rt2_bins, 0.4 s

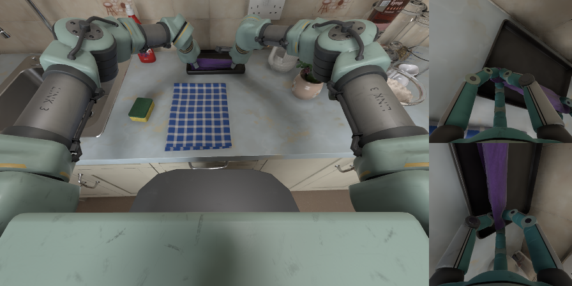R 784 -102 949, 61 4 -79, 69 -52 51, 1, tips 0 -9 148, 9 5 148, -5 3 148. L 786 97 950, 61 -5 -79, 68 -49 55, 2, tips 0 5 147, 8 -6 148, -9 -7 148. Base. Head 0 60. Camera 95 0 1395, 50 0 -87, 0 -100 0

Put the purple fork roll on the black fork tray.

0 136 128 126 129 124 127 211 128 128 128 128 128 128 128 128 128 136 128 125 128 124 128 215 128 128 128 128 128 128 128 128 128 128 128 128 128 128
